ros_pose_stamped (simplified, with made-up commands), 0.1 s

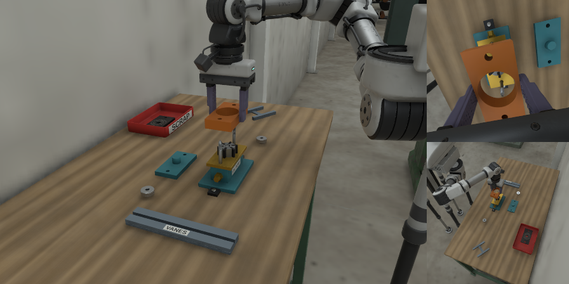R 572 -10 1039, 0 -1 -100, 100 0 0, 60. Base. Camera 321 667 1316, 35 -83 -43, -92 -38 -2
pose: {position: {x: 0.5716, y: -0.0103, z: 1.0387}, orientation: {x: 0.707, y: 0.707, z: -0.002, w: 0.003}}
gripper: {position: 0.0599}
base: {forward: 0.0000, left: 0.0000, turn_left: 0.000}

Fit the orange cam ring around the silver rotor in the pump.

pose: {position: {x: 0.5708, y: -0.0069, z: 1.0277}, orientation: {x: 0.707, y: 0.707, z: 0.000, w: 0.001}}
gripper: {position: 0.0498}
base: {forward: -0.0001, left: 0.0001, turn_left: 0.000}
